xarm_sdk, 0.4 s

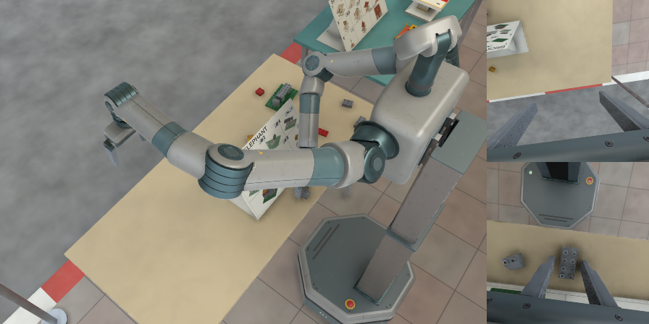R 308 106 24, 0 0 -100, 2 100 0, 54. L 645 567 575, 21 0 -98, 0 100 0, 128. Base. Camera -126 924 1658, 37 -40 -84, -78 -63 -4
right.set_servo_cartesian([307.9, 106.0, 24.1, -179.7, 0.1, 179.0])
right.set_gripper_position(356)
left.set_servo_cartesian([645.2, 567.3, 575.4, 179.9, 12.1, 179.9])
left.set_gripper_position(850)
base.move(0.0, 0.0, 0.0)

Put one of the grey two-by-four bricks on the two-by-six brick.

right.set_servo_cartesian([307.4, 106.5, 19.6, -179.7, 0.1, 179.1])
right.set_gripper_position(90)
left.set_servo_cartesian([645.2, 567.4, 575.4, 180.0, 12.1, 179.9])
base.move(-0.1, -0.2, 0.0)
